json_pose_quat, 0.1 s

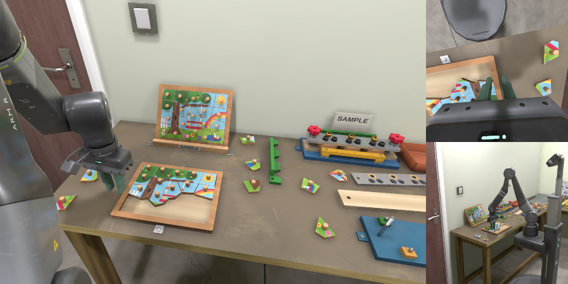R 407 124 863, 0 -1 -100, 9 100 -1, 23. Base. Camera 27 -186 1331, 79 12 -60, 16 -99 2
{"arm": {"position": [0.407, 0.124, 0.863], "rotation": [0.000, 0.048, 0.999, -0.003], "gripper": 0.023}, "base": [0.000, 0.000, 0.000]}

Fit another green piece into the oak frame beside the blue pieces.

{"arm": {"position": [0.396, 0.173, 0.862], "rotation": [0.000, 0.048, 0.999, 0.000]}}
